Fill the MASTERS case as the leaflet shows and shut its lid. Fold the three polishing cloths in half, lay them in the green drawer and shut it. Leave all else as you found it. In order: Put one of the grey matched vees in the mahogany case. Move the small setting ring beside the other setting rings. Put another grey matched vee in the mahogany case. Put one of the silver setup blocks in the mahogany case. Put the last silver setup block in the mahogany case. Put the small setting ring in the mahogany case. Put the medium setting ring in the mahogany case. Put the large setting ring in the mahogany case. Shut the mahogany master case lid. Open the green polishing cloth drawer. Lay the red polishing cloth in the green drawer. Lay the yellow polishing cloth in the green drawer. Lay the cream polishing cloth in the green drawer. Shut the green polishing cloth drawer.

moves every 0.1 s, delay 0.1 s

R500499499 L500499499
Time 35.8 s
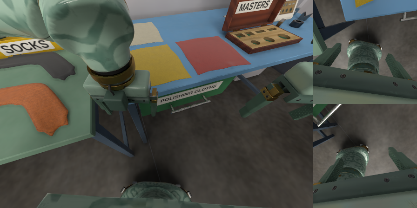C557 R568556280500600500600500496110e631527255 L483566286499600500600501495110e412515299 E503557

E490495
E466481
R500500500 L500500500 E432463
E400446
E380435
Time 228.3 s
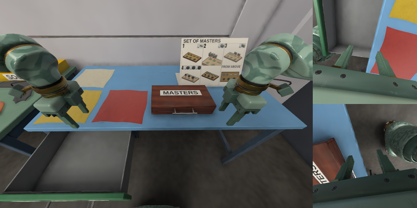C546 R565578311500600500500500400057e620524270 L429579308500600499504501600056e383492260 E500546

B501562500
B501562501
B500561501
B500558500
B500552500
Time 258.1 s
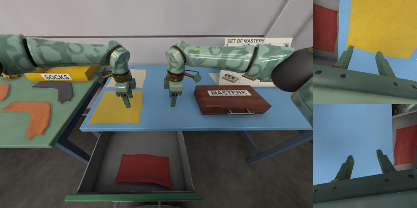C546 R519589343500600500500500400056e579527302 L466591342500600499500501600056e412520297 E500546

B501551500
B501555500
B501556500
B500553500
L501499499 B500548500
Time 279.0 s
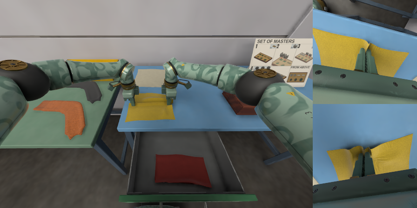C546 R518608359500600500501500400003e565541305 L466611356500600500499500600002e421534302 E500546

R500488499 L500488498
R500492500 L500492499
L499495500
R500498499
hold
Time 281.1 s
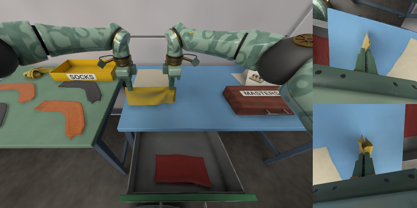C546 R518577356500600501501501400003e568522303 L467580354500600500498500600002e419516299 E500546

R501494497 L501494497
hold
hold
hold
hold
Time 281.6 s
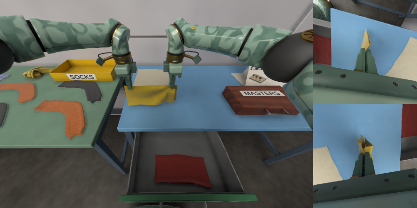C546 R519576356500600501501501400003e568521303 L467579353500600500498500600002e419515298 E500546

hold
hold
hold
hold
hold
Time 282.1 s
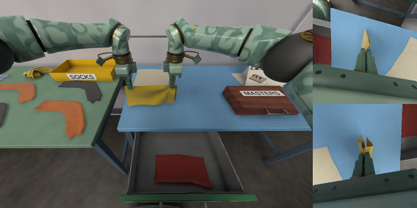C546 R519576356500600501501501400003e568521303 L467579353500600500498500600002e419515298 E500546

hold
hold
hold
hold
hold
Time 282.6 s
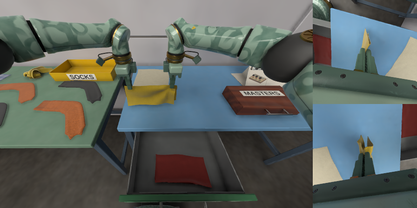C546 R519576356500600501501501400003e568521303 L467579353500600500498500600002e419515298 E500546

hold
hold
hold
R503500495 L503499495
R506500489 L506499489
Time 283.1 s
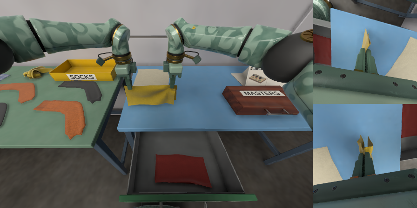C546 R519576355500600501501501400003e569521302 L468579352500600500498500600002e419515298 E500546

R509499483 L509499484501501501500
R511499480501501501500 L511500480
R513499479 L512500479501500500500
R513500479501500500500 L513499479
R512500478 L513499478501500500500
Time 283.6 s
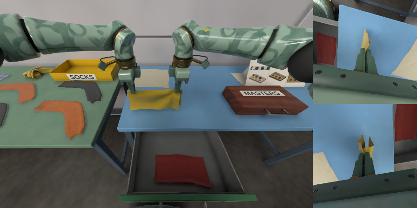C546 R525576345500600503500503400003e582520299 L474579343500600502499498600002e417513297 E500546

R512499478501500500500 L512500479
R512499479 L512501479501500500500
R512501479 L512501479501500500500
R512501479500500500500 L512501479501501500500
R513501479501500500500 L512501479501501500500
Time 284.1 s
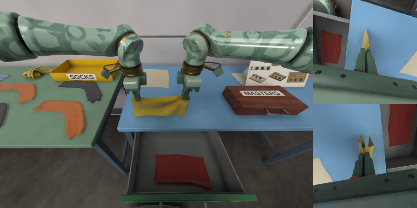C546 R532577334500600504500504400003e594519295 L481580332499600504500496600002e417512296 E500546

R513503479502500500500 L513503480502500500500
R512505480 L513505480502500500500
R511507481501500500500 L512508481
R511509481501500500500 L511510482501500500500
R511511482502501500500 L511511482502500500500
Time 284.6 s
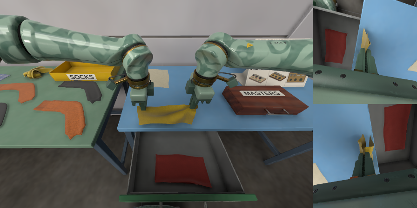C546 R538580323500600508500508400003e604521289 L487583321499600508500492600002e419512297 E500546

R511512483 L510512483502500500500
R510514484501500500500 L509515485502500500500
R509516485502500500500 L508517486502500500500
R507518487502500500500 L507519488502500500500
R506520489502500500500 L506520491502500500500
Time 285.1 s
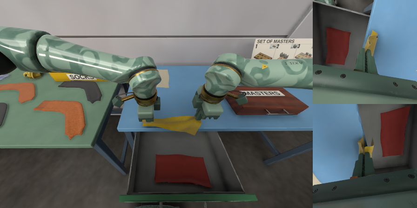C546 R543588316500599511500511401003e610525285 L492591314499599511500489599002e422515299 E500546

R504521492502500500500 L504522493502500500500
R503522494502500500500 L504522495502500500500
R503522495 L503523496502500500500
R503522496501500500500 L502522496502500500500
R501523496502500500500 L501523496502500500500
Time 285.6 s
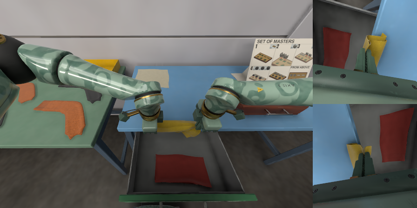C546 R545600313500599514500514401003e613531284 L494603311499599515500485599002e426521302 E500546

R501523496502500500500 L501523497502500500500
R500523497 L501523497
R500523497 L500523498
R500523496 L500523497
R500522495 L500522495500500500500
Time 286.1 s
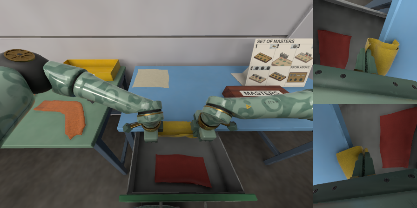C546 R546614311500599516500516401003e613540285 L495617309499599517500483599002e429531304 E500546

R500520489499500501500 L499520490499500500500
R500516483497500501500 L500516484497500500500
R500514479496500500500 L500514479496500500500
R500513479495500500500 L500513478495500500500
R500513478494500500500 L500514478494500500500
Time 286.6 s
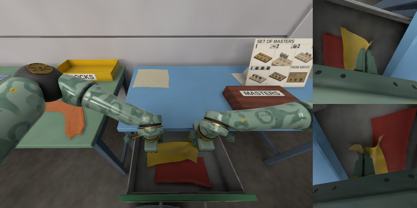C546 R546623304500599512500512401003e613545284 L495626302499599512500488599002e431537304 E500546

R501513479494500500500 L500514479494500500500
R501514479494500500500 L500514480494500500500
R500515480494500500500 L500515481494500500500
R500515480494500500500 L500516481494500500500
R500515480494500500500 L500516480493500500500
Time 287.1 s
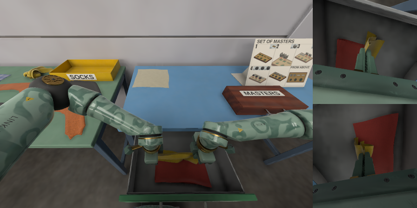C546 R546632292500600499500499400003e613551283 L495635290499600500500500600002e432546304 E500546

R500515480493500500500 L500516480493500500500
R500516480492500500500 L500516481493500500500
R500516480493500500500 L500515481493500499500
R500515480493500500500 L501515481492500499500
R500515481493500500500 L500516481492500500500
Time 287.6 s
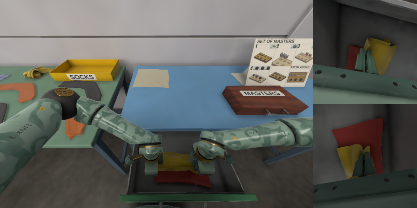C546 R546640282500599487500487401003e612556283 L495643280500599488500512599002e432554303 E500546

R500515482493500500500 L500516482493500500500
R500512485494500500500 L500512486495500500500
R500508489496500500500 L500508490496500500500
L500504494
R500501498
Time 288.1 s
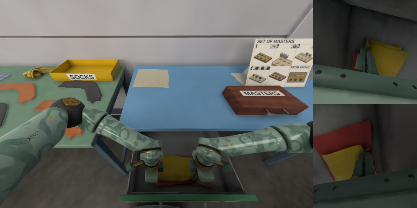C546 R546647275500597477500477403003e611562282 L495650273499597477500523597002e433561301 E500546

hold
hold
R500496504 L500496504
R500491508501500500500 L500491508501500500500
R500487512502500500500 L499487511502500500500
R500485515502500500500 L499484514503499500500
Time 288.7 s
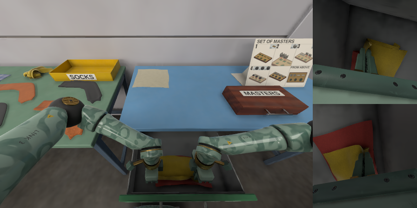C546 R546645276500597478500478403003e611561282 L495648274499597478500522597002e432560302 E500546

R500483516502500500500 L500483516
R500483516502499500500 L500483515502500499500
R500483516502499500500 L500483515
R500484516502500499500 L500483515502500500500
R500484516502500499500 L500483516502500500500
